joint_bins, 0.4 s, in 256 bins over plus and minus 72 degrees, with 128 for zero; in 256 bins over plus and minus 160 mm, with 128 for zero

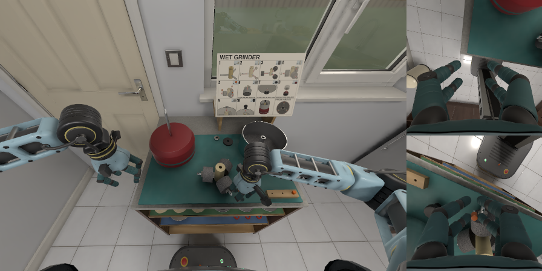R joints 57 52 -76 132 -112 95 141, 325 -149 921, -3 -2 -100, -43 90 -1, 9, tips 19 -13 131, 19 12 131, -19 13 131, -19 -13 131. L joints 102 76 -97 137 -84 91 -19, 338 243 1037, 0 0 -100, 18 -98 0, 44, tips 19 30 131, 19 -30 131, -19 -31 131, -19 30 131. Torso joints 744. Base. Camera 133 0 1444, 68 -1 -73, -1 -100 0

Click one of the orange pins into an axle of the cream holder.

127 124 126 126 125 128 130 21 128 128 128 128 128 128 128 127 128 128 129 128 128 128 128 128 128 128 128 100 128 128 128 128 128 128 128 128 128 128 128 128 128 128 128 128
